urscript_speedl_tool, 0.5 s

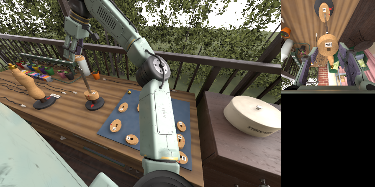R -314 162 473, -51 86 -1, -14 -9 -99, 55. Base. Camera 506, 0 66 75, 100 0 0

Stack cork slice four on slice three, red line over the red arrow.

speedl(in_tool([0.045, -0.007, 0.075, 0.00, 0.02, 0.00]), a=5)
rq_move(150)
set_base([0.000, 0.000, 0.000])
